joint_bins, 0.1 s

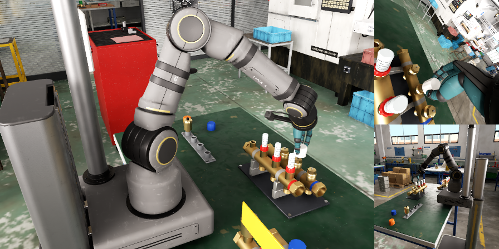R joints -28 21 -43 115 70 39 -92, 502 0 137, 0 0 -100, 87 50 0, 27, tips 12 18 104, 19 57 105, 5 58 105. Torso joints 591. Base. Camera -75 -594 620, 32 83 -46, 93 -37 -4

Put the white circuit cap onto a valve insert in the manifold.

129 129 129 129 131 127 125 39 128 128 128 128 128 128 128 128 128 128 128 128 128
